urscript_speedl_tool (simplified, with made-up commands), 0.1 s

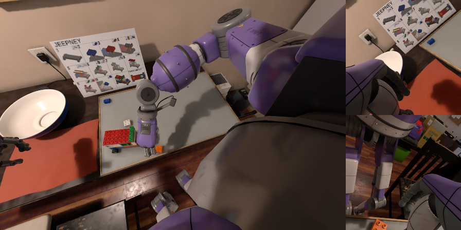R -77 469 128, 0 100 0, -13 0 -99, 45, tips 15 17 124, 24 77 125, 6 77 125, -10 40 65. L -521 410 72, 0 100 0, 19 0 -98, 24, tips 15 -27 124, 24 -67 126, 7 -66 125, -10 -40 66. Base. Head -41 61. Camera 587, 0 87 49, 100 0 0

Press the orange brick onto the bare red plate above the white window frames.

right: speedl(in_tool([0.025, 0.006, 0.128, -0.01, 0.00, -0.32]), a=5)
right: rq_move(135)
right: set_thumb([0.000, 0.000, 0.000])
right: set_index([0.000, 0.000, 0.000])
right: set_middle([0.000, 0.000, 0.000])
right: set_ring([0.000, 0.000, 0.000])
left: speedl(in_tool([0.000, 0.000, 0.000, 0.00, 0.00, 0.00]), a=5)
left: rq_move(190)
left: set_thumb([0.000, 0.000, 0.000])
left: set_index([0.000, 0.000, 0.000])
left: set_middle([0.000, 0.000, 0.000])
left: set_ring([0.000, 0.000, 0.000])
set_base([0.000, 0.000, 0.00])
set_head([0.00, 0.00])
